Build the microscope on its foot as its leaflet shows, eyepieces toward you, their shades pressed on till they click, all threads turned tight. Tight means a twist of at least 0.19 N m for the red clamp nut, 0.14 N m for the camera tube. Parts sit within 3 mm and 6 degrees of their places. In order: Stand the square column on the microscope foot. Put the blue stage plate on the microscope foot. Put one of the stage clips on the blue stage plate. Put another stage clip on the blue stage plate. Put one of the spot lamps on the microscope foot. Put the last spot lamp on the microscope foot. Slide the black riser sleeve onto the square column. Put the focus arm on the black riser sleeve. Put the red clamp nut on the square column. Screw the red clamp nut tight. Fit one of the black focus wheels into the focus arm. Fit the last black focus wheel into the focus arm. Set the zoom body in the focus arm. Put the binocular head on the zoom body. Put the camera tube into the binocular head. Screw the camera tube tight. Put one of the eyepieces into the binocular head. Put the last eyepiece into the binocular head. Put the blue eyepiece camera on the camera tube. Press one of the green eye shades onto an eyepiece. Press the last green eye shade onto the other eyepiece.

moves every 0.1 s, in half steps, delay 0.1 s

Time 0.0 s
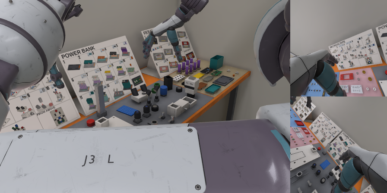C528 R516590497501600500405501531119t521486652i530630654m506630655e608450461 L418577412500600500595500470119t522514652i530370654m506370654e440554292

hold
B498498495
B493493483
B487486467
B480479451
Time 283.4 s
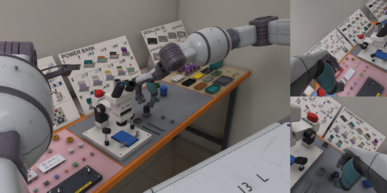C528 R497639485501600499425501566038t521529653i530587655m506587655e624570513 L423600389500600500549500413042t521473653i530411655m506411654e475556259

R500536500
R500530500
R500522500e496504498
hold
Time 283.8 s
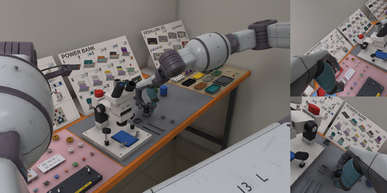C528 R497646485501600499425501566038t521529653i530587655m506587655e623573512 L423600389500600500549500413042t521473653i530411655m506411654e475556259

hold
hold
Rt500503500i500497500m500496500
Rt500507500i500493500m500493500
Rt500510500i500490500m500490500
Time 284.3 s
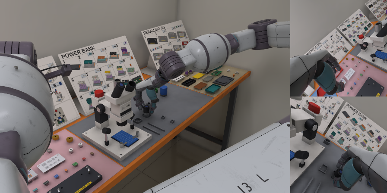C528 R497647485501600499425501566035t522530653i530585655m506585655e623573512 L423600389500600500549500413042t521473653i530411655m506411654e475556259

Rt500511500i500489500m500493500
Rt500508500i500495500m500495500
Rt500503499i500497499m500498499
Rt501512496i500492497m501495498
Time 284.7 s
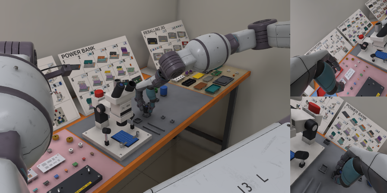C528 R497646485501600499425501566021t521537654i530578655m505578655e623573512 L423600389500600500549500413042t521473653i530411655m506411654e475556259

Rt502521493i499486495m501492496
Rt502522493i499486495
Rt502522492i499485494m500491496
Rt502523492
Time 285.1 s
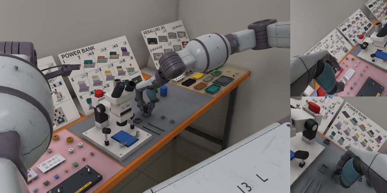C528 R497647485501600499425501566019t522538653i530577654m506577654e623573512 L423600389500600500549500413042t521473653i530411655m506411654e475556259

hold
Ri500486495m501492497
hold
hold
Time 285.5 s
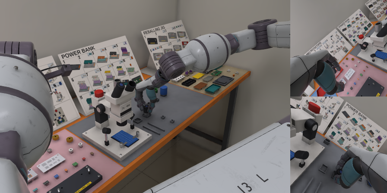C528 R497647485501600499425501566018t522538653i530576654m506577654e623573512 L423600389500600500549500413042t521473653i530411655m506411654e475556259

R502500499
hold
hold
hold
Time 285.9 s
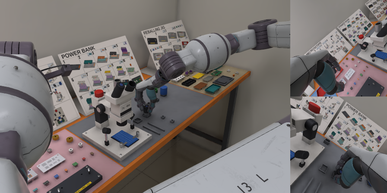C528 R498647485500600499425501566018t522538653i530576654m506577654e623573512 L423600389500600500549500413042t521473653i530411655m506411654e475556259

R500484500
R500466500
R500442500
R500426500e500462507
R500404500e499450508
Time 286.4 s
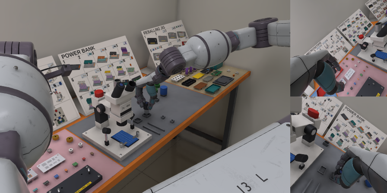C528 R498640485500600500425501566018t522538653i530576654m506577654e624571513 L423600389500600500549500413042t521473653i530411655m506411654e475556259

R500386500e496446508
R499380498e496442508
R499378498e495440506
R500376500e492440503
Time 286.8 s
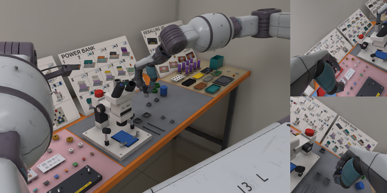C528 R497616485500600500425500567018t522538653i530576654m506577654e624557515 L423600389500600500549500413042t521473653i530411655m506411654e475556259

R500378500e491440501
R499378496502498499500e490440500
R498384484504496502500e489444498
R496406449513488508500e482454496
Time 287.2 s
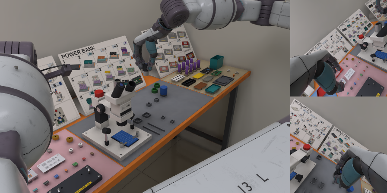C528 R497590485500600500425500566018t522538653i530576654m506577654e622545515 L423600389500600500549500413042t521473653i530411655m506411654e475556259

R494436413522478514500e475468493
R495468386528472519500e465482488
R493490377531470519500e456494487
R495502373531468519500e450500484
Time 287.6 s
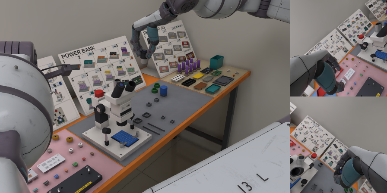C528 R495578467488598516417482552018t522538653i530576654m506577654e616541513 L423600389500600500549500413042t521473653i530411655m506411654e475556259

R495504376531468519500e446500482
R495504383530470521500e443500479
R495510393526472519500e441508476
R496518419519478513500e454512481
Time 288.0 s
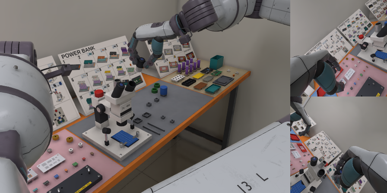C528 R493578443469589532412460526018t522538653i530576654m506577654e604541509 L423600389500600500549500413042t521473653i530411655m506411654e475556259

R496530449513486508500e469518488
R492530481e488518497
R493528500501498502500e497518500
R495516506
